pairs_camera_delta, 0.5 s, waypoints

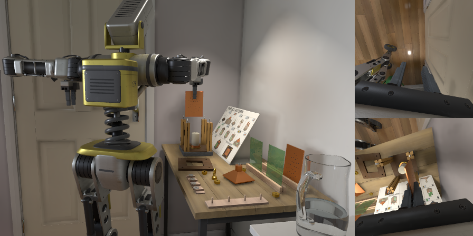R 104 -128 1526, -2 99 15, -14 -15 98, 2. L -585 -82 1383, -2 99 14, 13 -14 98, 39. Base. Camera 1199, 2 -99 -14

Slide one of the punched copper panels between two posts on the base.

R: position x=+1 y=+8 z=+1 rotation rx=+0.0 ry=+0.6 rz=+0.1 grip=-2 | L: position x=+0 y=+0 z=+0 | base forward=+0 left=+0 turn_left=+0.0
